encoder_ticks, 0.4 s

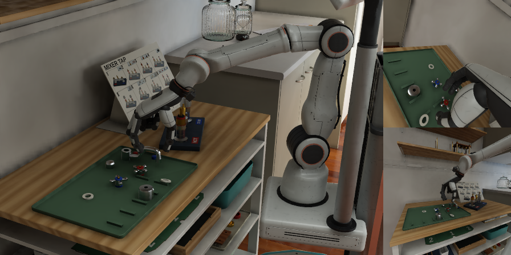R joints -16 -13 120 -16 42 -4, 535 144 134, -1 -1 -100, 98 20 -1, 59, tips 21 27 177, 34 107 178, 9 107 178, -14 57 94, -30 55 85. Torso joints 296. Base. Camera 106 1601 857, 19 -90 -40, -98 -21 1
1868,1902,3412,1865,2530,2008,59,21,27,177,34,107,178,9,107,178,-14,57,94,-30,55,85,296,0,0,2048

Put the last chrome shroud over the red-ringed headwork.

1713,1976,3401,1632,2520,2400,59,21,26,177,34,107,178,9,106,178,-14,57,94,-30,55,85,296,0,0,2048
